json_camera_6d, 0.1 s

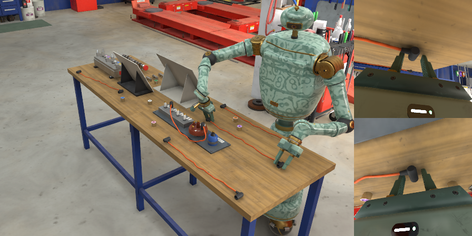R 203 3 2113, 28 72 63, -59 -38 71, 43. L 513 232 1691, -51 86 4, 59 38 -71, 43. Base. Camera 1038, 0 -88 -48
{"right": {"position": [0.203, 0.003, 2.113], "rotation": [-0.755, 0.573, -0.319, -0.592, -0.384, 0.709], "gripper": 0.043}, "left": {"position": [0.513, 0.232, 1.691], "rotation": [0.627, 0.344, 0.699, 0.588, 0.379, -0.714], "gripper": 0.043}, "base": [0.000, 0.000, 0.000]}

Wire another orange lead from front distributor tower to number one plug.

{"right": {"position": [0.204, 0.003, 2.114], "rotation": [-0.755, 0.572, -0.320, -0.591, -0.384, 0.709], "gripper": 0.003}, "left": {"position": [0.513, 0.233, 1.692], "rotation": [0.627, 0.343, 0.699, 0.589, 0.380, -0.714], "gripper": 0.003}, "base": [0.000, 0.000, 0.000]}
